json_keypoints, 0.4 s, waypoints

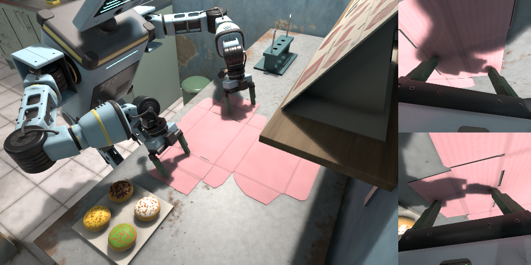R 560 -204 18, 43 0 -90, 1 100 0, 110. L 616 177 18, 32 -17 -93, 47 88 0, 110. Camera 940 -627 657, -41 61 -67, 85 53 -3
{"right": {"points": [507.8, -203.6, 126.3, 558.9, -269.0, 18.1, 560.4, -139.2, 18.1]}, "left": {"points": [577.1, 197.3, 129.5, 646.4, 233.7, 17.8, 585.2, 119.4, 17.8]}}

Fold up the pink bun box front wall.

{"right": {"points": [507.9, -200.5, 117.1, 556.4, -265.7, 7.5, 556.0, -135.7, 7.1]}, "left": {"points": [587.9, 199.3, 116.6, 656.8, 236.9, 4.9, 596.6, 121.6, 4.8]}}
